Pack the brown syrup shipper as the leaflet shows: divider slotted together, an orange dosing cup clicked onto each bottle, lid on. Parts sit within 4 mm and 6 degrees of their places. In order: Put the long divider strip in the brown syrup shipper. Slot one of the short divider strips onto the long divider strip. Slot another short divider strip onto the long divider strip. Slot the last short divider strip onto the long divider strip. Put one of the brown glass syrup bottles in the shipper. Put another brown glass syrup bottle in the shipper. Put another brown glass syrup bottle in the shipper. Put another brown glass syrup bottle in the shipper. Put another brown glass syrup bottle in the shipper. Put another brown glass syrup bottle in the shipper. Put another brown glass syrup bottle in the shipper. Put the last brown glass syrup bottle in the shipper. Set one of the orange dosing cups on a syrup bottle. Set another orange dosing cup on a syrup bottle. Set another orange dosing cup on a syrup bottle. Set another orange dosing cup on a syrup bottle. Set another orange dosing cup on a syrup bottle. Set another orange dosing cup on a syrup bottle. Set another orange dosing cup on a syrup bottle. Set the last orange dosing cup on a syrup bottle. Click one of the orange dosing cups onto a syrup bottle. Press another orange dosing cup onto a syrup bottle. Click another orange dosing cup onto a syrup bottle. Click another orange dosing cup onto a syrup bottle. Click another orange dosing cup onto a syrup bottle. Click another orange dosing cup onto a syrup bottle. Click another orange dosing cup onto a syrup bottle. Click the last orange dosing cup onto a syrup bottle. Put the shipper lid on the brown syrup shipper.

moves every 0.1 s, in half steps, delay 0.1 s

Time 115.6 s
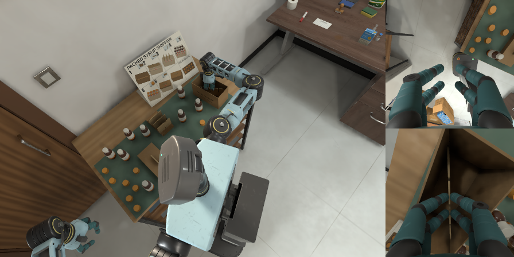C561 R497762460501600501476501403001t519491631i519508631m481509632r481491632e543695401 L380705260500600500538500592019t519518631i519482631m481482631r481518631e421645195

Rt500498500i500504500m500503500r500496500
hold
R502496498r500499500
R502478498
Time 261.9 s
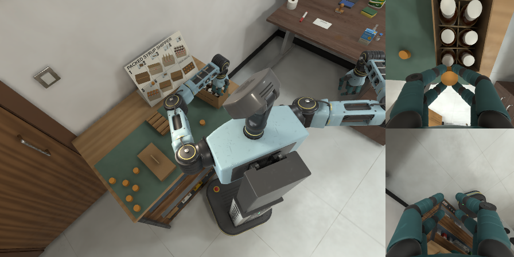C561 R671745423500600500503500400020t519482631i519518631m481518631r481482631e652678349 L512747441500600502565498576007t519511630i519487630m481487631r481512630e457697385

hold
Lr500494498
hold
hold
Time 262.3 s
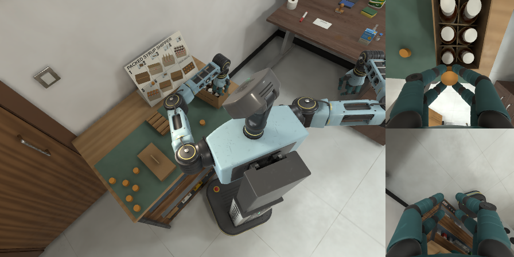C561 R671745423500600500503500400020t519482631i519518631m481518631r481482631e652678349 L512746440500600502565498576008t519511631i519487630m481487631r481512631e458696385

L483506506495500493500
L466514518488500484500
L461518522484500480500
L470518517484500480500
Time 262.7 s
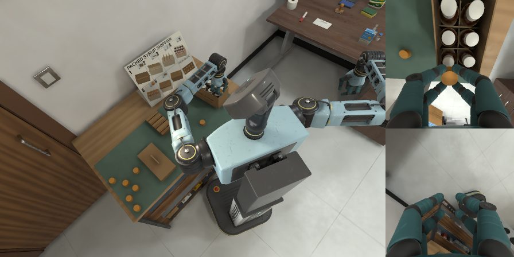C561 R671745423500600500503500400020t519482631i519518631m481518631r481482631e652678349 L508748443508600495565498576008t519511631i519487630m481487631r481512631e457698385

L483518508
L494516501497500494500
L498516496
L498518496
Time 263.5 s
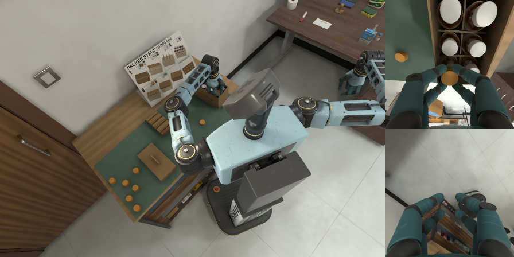C561 R671745423500600500503500400020t519482631i519518631m481518631r481482631e652678349 L507753444512599492565498576008t519511631i519487630m481488630r481512631e457700384

L502510498518500520500t499494498i500508497m500508497
L502512500518500520500m500509497r500491497
L500512500514500516500
hold
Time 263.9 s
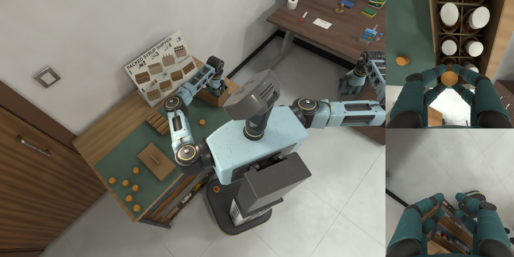C561 R671745422500600500503500400020t519482631i519518631m481518631r481482631e652678350 L507753444502600501565498576007t519511631i519487630m481487630r481511630e457699384

hold
L498516502
hold
L498514502
L496506502
L496496500500498500500
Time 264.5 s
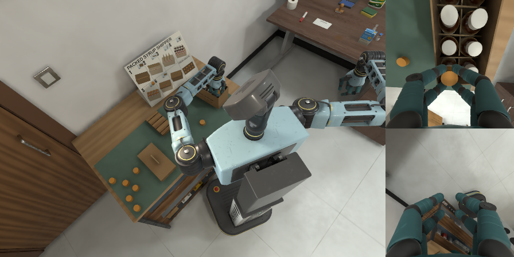C561 R671745422500600500503500400020t519482631i519518631m481518631r481482631e652678350 L507753444501600502565498576007t519511631i519487630m481487630r481511630e457699385

L496490500495498495500
L498484496490500487500t500497499i500505498m500506498r500495498
L497488496484500480500
L495496495481500476500
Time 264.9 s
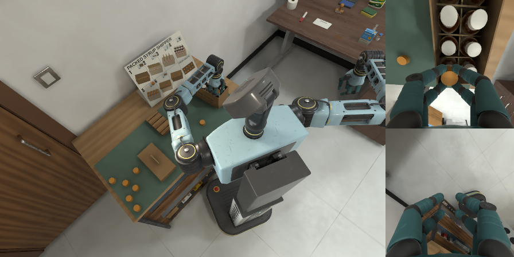C561 R671745423500600500503500400020t519482631i519518631m481518631r481482631e652678349 L507752444505600498565498576008t519511631i519487630m481487631r481512631e457698385

L494500499486500482500
hold
hold
hold
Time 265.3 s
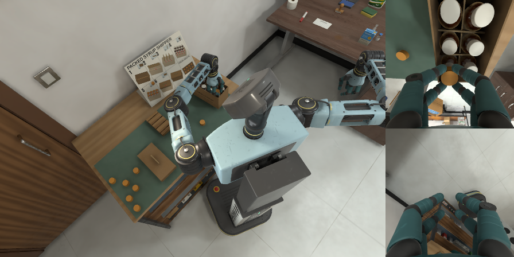C561 R671745423500600500503500400020t519482631i519518631m481518631r481482631e652678349 L507752444515598490565498576008t520511631i519487630m481487631r481512631e458699385

hold
L498498496
hold
L498500498498500500500
L498502500494500499500
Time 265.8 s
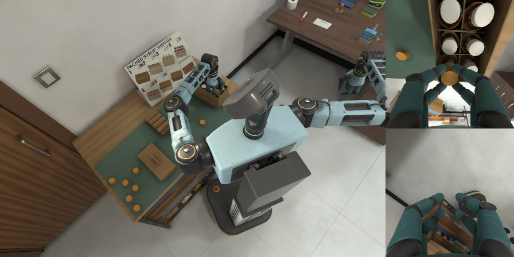C561 R671745423500600500503500400020t519482631i519518631m481518631r481482631e652678349 L507751444515598490565498576008t520511631i519487630m481487630r481512631e457699384

L498504502490500501500
L498504502488500501500
L500506500490502501500
L500506498
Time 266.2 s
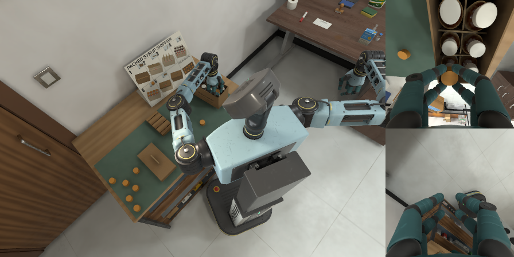C561 R671745423500600500503500400020t519482631i519518631m481518631r481482631e652678349 L506752445515598484565502576008t520511631i519487630m481487631r481512631e462699386

L498506496
hold
hold
hold
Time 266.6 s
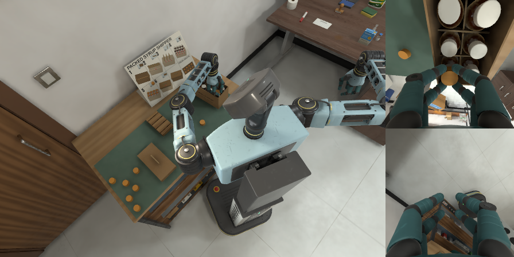C561 R671745423500600500503500400020t519482631i519518631m481518631r481482631e652678349 L506753445514597482565504575008t520511631i519487630m481487631r481512631e464699386

hold
L500502498
L500504498500498502500
L500506498
L498506496
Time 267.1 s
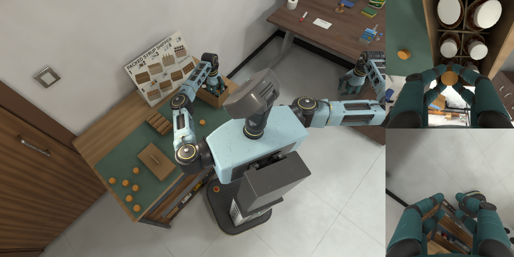C561 R671745423500600500503500400020t519482631i519518631m481518631r481482631e652678349 L507754445514597482565505576008t520511631i519487630m481487631r481512631e464699386

L498504496507500505500
L500502496513500508500
L500500496517500512500
L500498496519500512500
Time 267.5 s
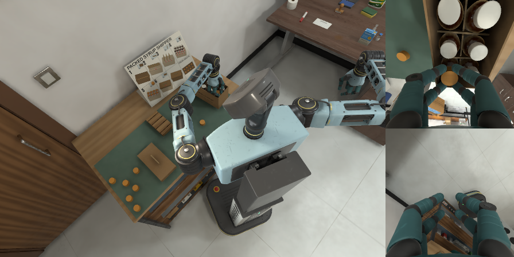C561 R671745423500600500503500400020t519482631i519518631m481518631r481482631e652678349 L507755445510599487565503576008t520511631i519487630m481487631r481512631e463699386

L500498496517500512500
L500498496515500510500
hold
hold
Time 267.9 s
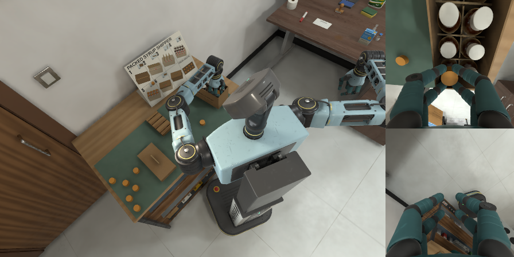C561 R671745423500600500503500400020t519482631i519518631m481518631r481482631e652678349 L507755445503600497565500576008t520511631i519487630m481487631r481512631e459699385

L498500496502500500500
hold
hold
hold
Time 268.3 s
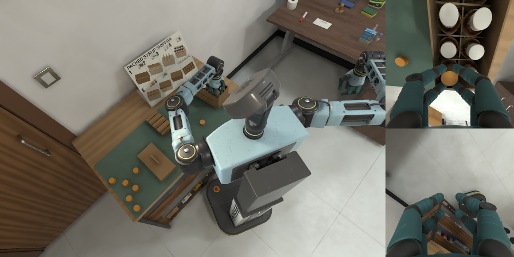C561 R671745423500600500503500400020t519482631i519518631m481518631r481482631e652678349 L507755445503600498564500576008t520511631i519487630m481487630r481512631e458699385

L498498498
L498498500t499500499i500503499m500503499r500498499
L494498503t499505500i500497500m500497500r500504500
L489498507t499509500i500493500m500493500r500508500
L489496505t499509501i500492501m500492501r500508501
L492492501i500493501m500493501
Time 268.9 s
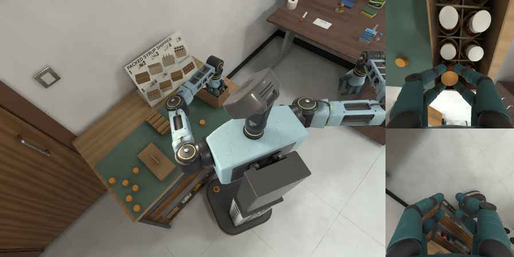C561 R671745423500600500503500400020t519482631i519518631m481518631r481482631e652678349 L506755446503600498564500576014t519515631i519485630m481485631r481515631e459699385

L493470495t500502500i500494501m500495500r500503500
L485448488502500502500m500495500
L462436467m500497500
L436438444502502502500i500501500m500501500
